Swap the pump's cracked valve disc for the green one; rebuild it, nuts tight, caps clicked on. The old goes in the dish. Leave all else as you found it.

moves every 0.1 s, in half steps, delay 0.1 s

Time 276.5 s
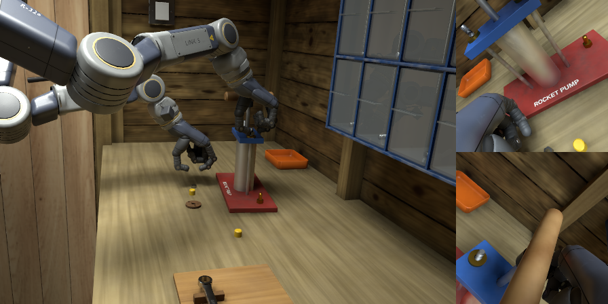C516 R517552478496600503594503534009t516529608i518562608m506543574r490540566l479539559e454514401 L483582492500600500405500468013t517473606i518434608m506457574r490460566l479461560e392542447

R482502503t503505497
R469500481t501502499
R477496471t499500500
R493496474t499499501
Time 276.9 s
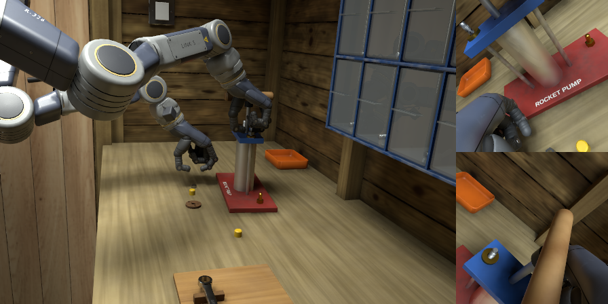C516 R513552477497600503594502534006t518533606i518564609m506543574r490540566l479539559e454517398 L483582493500600500405500468013t517473606i518434608m506457574r490460566l479461560e392542447

R503500474
R509502474i500495498
R518500495i500494498e508484504
R525500517i500495498
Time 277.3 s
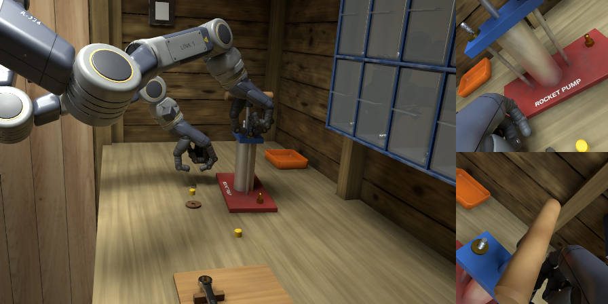C516 R516553473496600502594503533006t518532607i518562608m506543574r490540566l479539559e454516396 L483582493500600500405500468013t517473606i518434608m506457574r490460566l479461560e392542447

R517498527
R501498526i500501500
R495500528t503504498
R493500526t504505497
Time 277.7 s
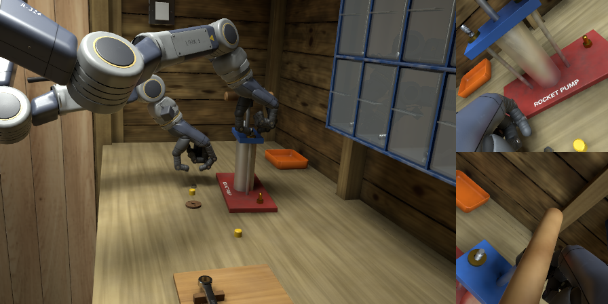C516 R517552478496600503594503534009t516529608i518562607m506543574r490540566l479539559e455514401 L483582492500600500405500468013t517473606i518434608m506457574r490460566l479461560e392542447

R482500503t502505497
R469498481
R477498473t499500500
R495498474t499499501
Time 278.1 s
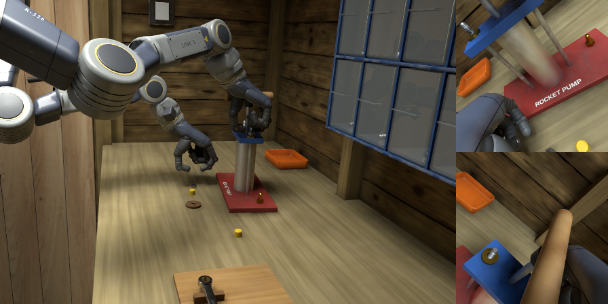C516 R513552477497600503594502534005t518533605i518564608m506543574r490540566l479539559e454517397 L483582493500600500405500468013t517473606i518434608m506457574r490460566l479461560e392542447

R505500474
R509502474i500495499
R516500495i500495499
R525500517i500496499
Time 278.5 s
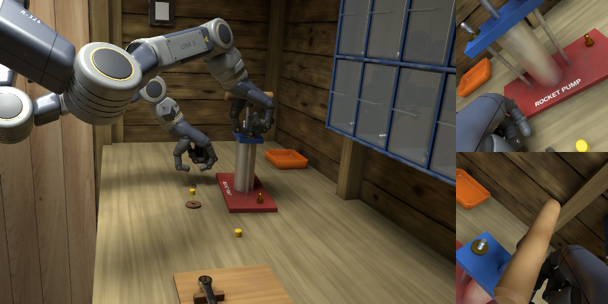C516 R516553473496600502594503533006t517532606i518562608m506543574r490540566l479539559e454517396 L483582493500600500405500468013t517473606i518434608m506457574r490460566l479461560e392542447

R515498527i500499500
R501498526i500501500
R497500528
R497502530t504504497
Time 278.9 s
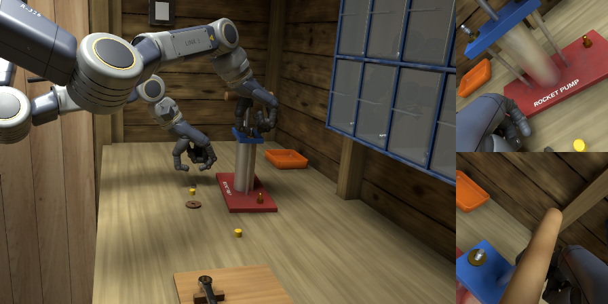C516 R517552478496600503594503534009t516529608i518562608m506543574r490540566l479539559e454514401 L483582492500600500405500469013t517473606i518434608m506457574r490460566l479461560e392542447

R499504518t503505497
R498500506t501502498
Rt500500501
Rt500499501
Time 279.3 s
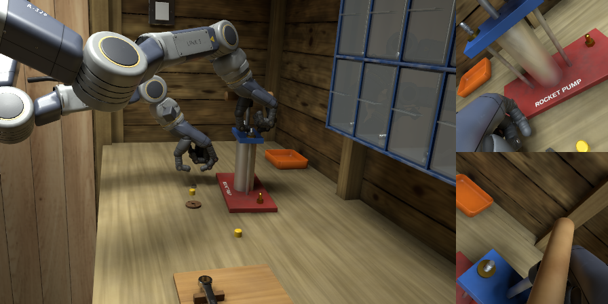C516 R517553480496600502594503534005t518533606i518562608m506543574r490540566l479539559e454514403 L483582493500600500405500468013t517473606i518434608m506457574r490460566l479461560e392542447

hold
Rt500499500
R490500494
R473498479
